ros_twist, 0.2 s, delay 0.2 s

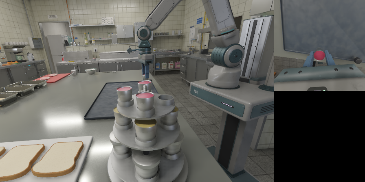R 446 -177 999, 0 -1 -100, -2 -100 1, 36. Camera 728 522 1170, -29 -90 -33, -95 32 -5

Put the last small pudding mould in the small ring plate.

twist: {linear: {x: 0.064, y: 0.212, z: 0.066}, angular: {x: 0.02, y: 0.03, z: 0.03}}
gripper: {position: 0.001}
